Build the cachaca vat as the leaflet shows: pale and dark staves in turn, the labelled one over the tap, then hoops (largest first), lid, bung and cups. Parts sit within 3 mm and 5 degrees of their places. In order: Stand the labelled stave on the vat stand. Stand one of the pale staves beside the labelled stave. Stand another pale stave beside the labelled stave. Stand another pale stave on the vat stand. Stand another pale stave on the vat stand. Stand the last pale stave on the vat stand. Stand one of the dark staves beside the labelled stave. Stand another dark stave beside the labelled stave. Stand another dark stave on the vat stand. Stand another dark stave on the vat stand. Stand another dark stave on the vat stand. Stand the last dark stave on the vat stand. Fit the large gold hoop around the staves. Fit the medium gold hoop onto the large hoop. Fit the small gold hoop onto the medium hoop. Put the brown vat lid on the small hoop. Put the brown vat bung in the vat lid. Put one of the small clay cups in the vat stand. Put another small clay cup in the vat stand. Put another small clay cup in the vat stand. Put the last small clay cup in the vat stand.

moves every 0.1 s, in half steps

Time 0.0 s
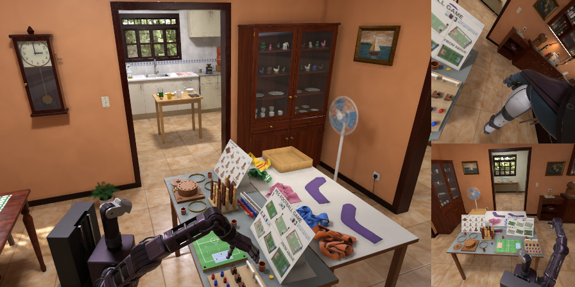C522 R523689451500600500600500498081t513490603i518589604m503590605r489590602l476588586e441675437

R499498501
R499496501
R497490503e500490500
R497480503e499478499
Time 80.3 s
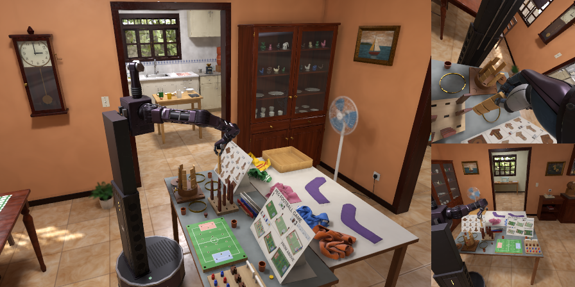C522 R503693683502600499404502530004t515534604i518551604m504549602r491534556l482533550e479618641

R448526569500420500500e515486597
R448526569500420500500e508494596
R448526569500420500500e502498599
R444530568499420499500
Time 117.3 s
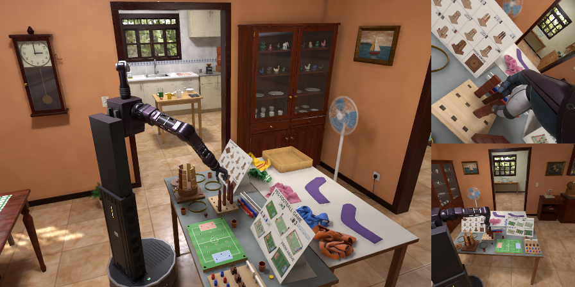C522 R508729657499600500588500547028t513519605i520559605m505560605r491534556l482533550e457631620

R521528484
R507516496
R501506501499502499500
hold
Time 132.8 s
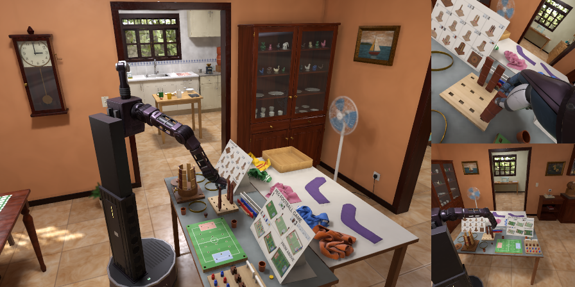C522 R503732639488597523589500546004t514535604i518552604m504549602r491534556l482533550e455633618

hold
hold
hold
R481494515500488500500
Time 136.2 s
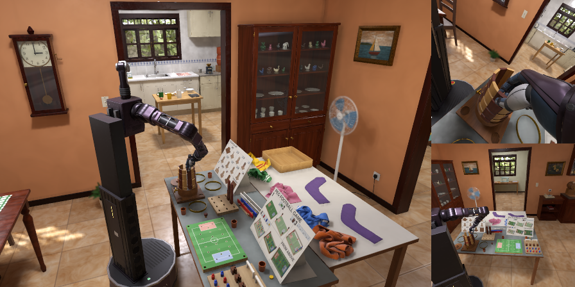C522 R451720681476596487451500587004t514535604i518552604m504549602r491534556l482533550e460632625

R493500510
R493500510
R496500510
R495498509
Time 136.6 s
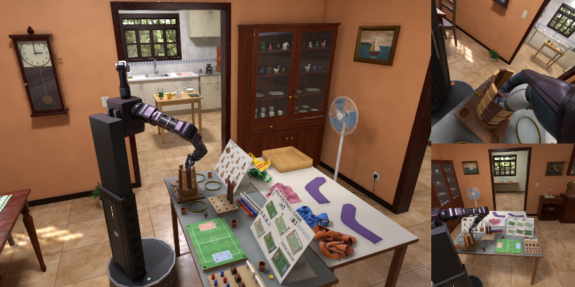C522 R450720683476596487451500587004t514535604i518552604m504549602r491534556l482533550e460632626

R496500507
hold
R500502503
R499504501
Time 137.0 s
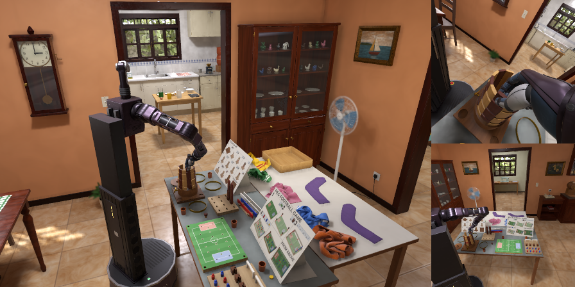C522 R450721684476596487451500587004t514535604i518552604m504549602r491534556l482533550e460633626

R499506501
R499500501i500496499
hold
hold
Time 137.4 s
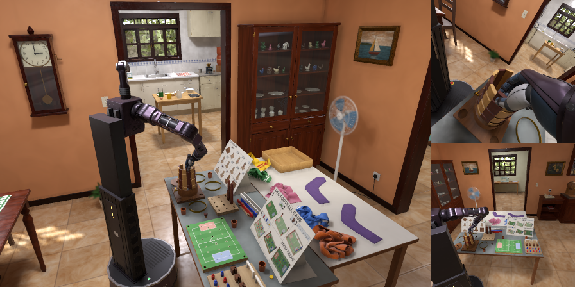C522 R450721684476596487451500587004t515535604i518552604m504549602r491534556l482533550e460633626

hold
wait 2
R503496489
R505494480
R505494483
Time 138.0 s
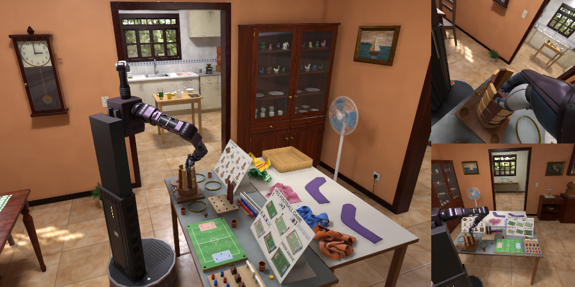C522 R451720682476596487451500587004t515535604i518553604m504549602r491534556l482533550e460632625

hold
R497498500
hold
hold
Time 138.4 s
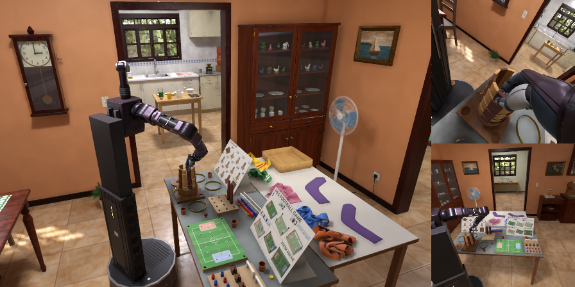C522 R451720681476596487451500587004t515535604i518553604m504549602r491534556l482533550e460631625

hold
hold
hold
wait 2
R497500503
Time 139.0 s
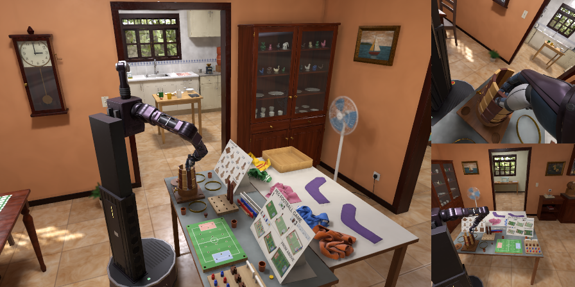C522 R451720681476596487451500587004t515535604i518553604m504549602r491534556l482533550e460631625

R496500507
R496500510
R495498511
R495498511
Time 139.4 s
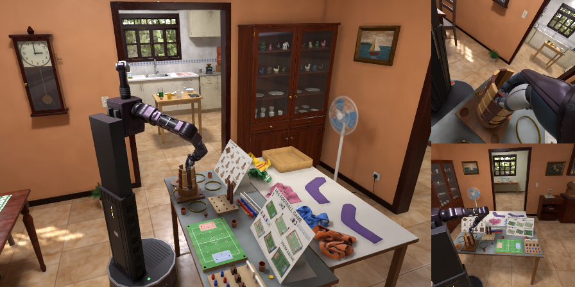C522 R451720682476596487451500587004t515535604i518553604m504549602r491534556l482533550e460632625

R495498511
R496500510
R496500507
R497502506
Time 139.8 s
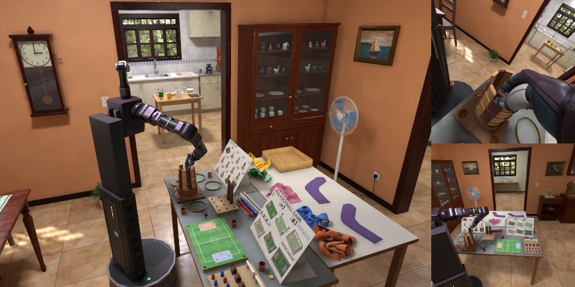C522 R450720684476596487451500587004t515535604i518553604m504549602r491534556l482533550e460632626

R497504503
R499506501
R499506501
R499506501
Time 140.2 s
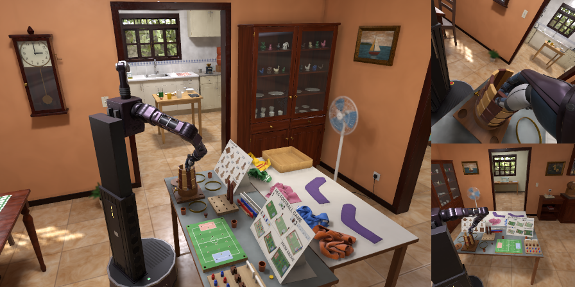C522 R450722684476596487451500587004t515535604i518553604m504549602r491534556l482533550e460633627

R497508503
R496508502
R497510500
R499510501
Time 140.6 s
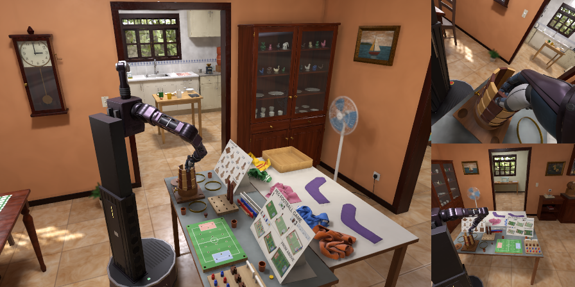C522 R450724684476596487451500587004t515535604i518553604m504549602r491534556l482533550e460634627

R499510501
R499508501
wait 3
R499498501t500507497i500498499m500497498
Rt500501500i500499500m500499500
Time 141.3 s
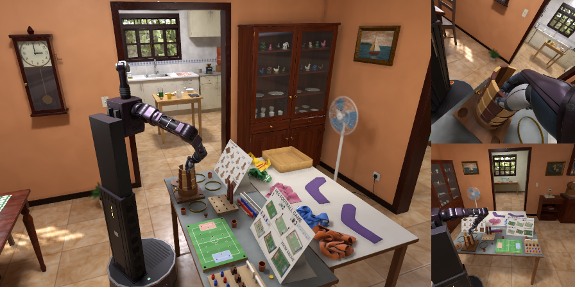C522 R450725684476596487451500587005t515535604i518553604m504550602r491534556l482533550e460636628

Rt500498500i500502500m500502500
R499494501t500496500i500504500m500504500
R497476500t499487500i500509501m500510501
R499460501499502499500t498486500i501508501m501510502
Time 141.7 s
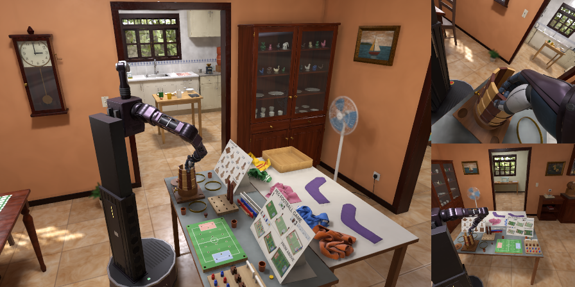C522 R450722684476596487451500587020t514526605i518560605m504557603r491534556l482533550e460634627

R503456500500512497500t498490500i501502500m501505502
R511464497501524496500i501498500m501500501
R532478492503538494500
R555494486501550493500
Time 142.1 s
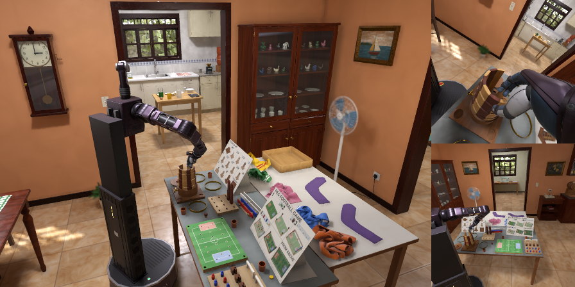C522 R455716683477597492469500595027t513520604i520559605m505559605r491534556l482533550e459628622

R576508481501564490500
R584514478501574487500m500500501
R590516475500580486500
R590516472498582484500
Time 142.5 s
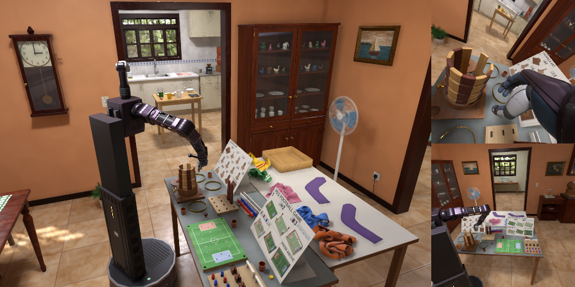C522 R472719679484599503520501598027t513519604i520559605m505559606r491534556l482533550e457624618

R593518469495580485500
R597520468494578486500
R607522463491576489500
R615522460490572490500
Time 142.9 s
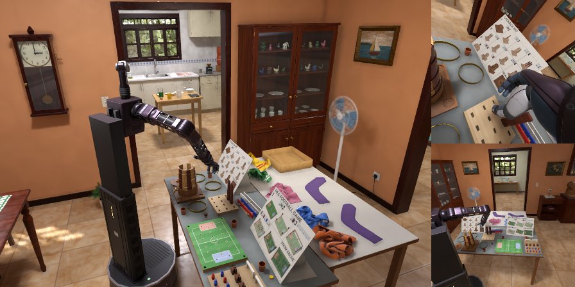C522 R494723671494600504568501573027t513519604i520559605m505559606r491534556l482533550e457625619

R621524458490562490500e522522540
R616526456491550492500e524530548
R607522463494534494500
R586526468497522497500
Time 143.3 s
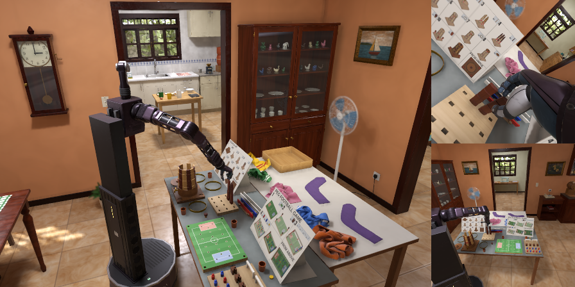C522 R516729662498600501587501549027t513519604i520559605m505559606r491534556l482533550e462631627

R559524482497510497500
R531524491
R510514498499500499500
hold
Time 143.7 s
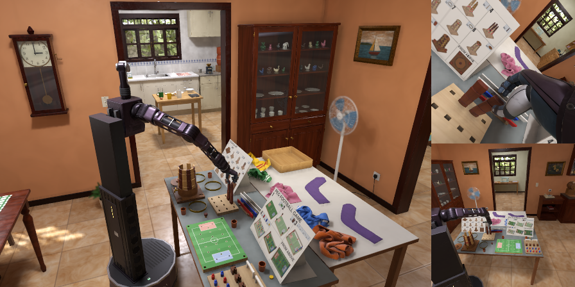C522 R523733660499600500589501546027t513519604i520559605m505559606r491534556l482533550e463637634

hold
R499498501
hold
hold
R500510503
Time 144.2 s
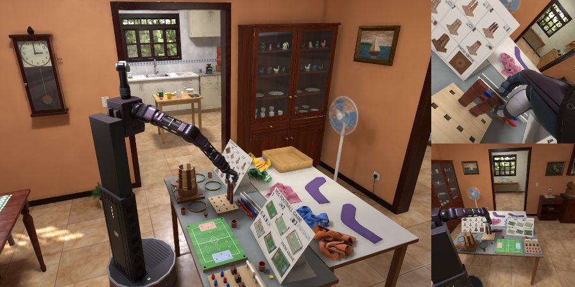C522 R523733660499600500589501546027t513519604i520559605m505559606r491534556l482533550e463638634

R500522503
R499528501
R499522501
R497512500
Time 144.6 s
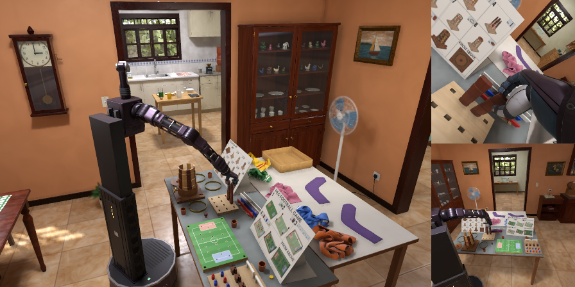C522 R523738660499600500589501546027t513519604i520559605m505559606r491534556l482533550e462643636

R497504500
hold
hold
Rt500506500i498497500m498495500
Rt500510500i499493499m498493498
